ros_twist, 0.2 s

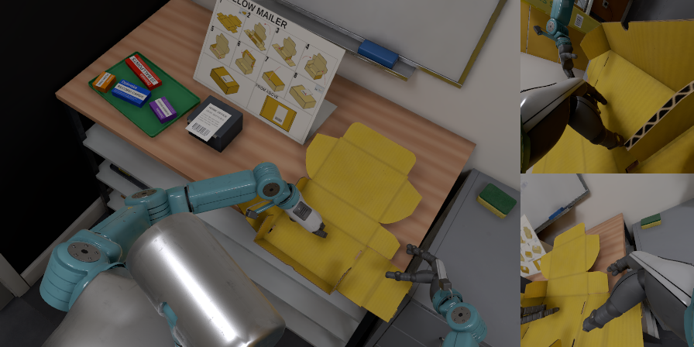R 611 -212 821, -1 92 -40, 95 -11 -29, 96, tips 15 -12 123, 21 105 125, 4 106 125. L 589 29 775, 37 -2 -93, 5 100 0, 47, tips 11 -4 124, 13 -90 125, 6 -43 73. Base. Camera -50 -183 1991, 48 28 -83, 56 -83 4

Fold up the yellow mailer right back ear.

right_twist: {linear: {x: 0.042, y: 0.026, z: -0.022}, angular: {x: 0.22, y: 0.36, z: -0.36}}
right_gripper: {position: 0.096}
right_thumb: {thumb_x: 0.000, thumb_y: 0.000, thumb_z: 0.000}
right_index: {index_x: 0.000, index_y: 0.000, index_z: 0.000}
right_middle: {middle_x: 0.000, middle_y: 0.000, middle_z: 0.000}
left_twist: {linear: {x: 0.000, y: 0.000, z: 0.000}, angular: {x: 0.00, y: 0.00, z: 0.00}}
left_gripper: {position: 0.049}
left_thumb: {thumb_x: 0.000, thumb_y: 0.000, thumb_z: 0.000}
left_index: {index_x: 0.000, index_y: 0.000, index_z: 0.000}
left_middle: {middle_x: 0.000, middle_y: 0.000, middle_z: 0.000}
cmd_vel: {linear: {x: 0.000, y: 0.000}, angular: {z: 0.00}}
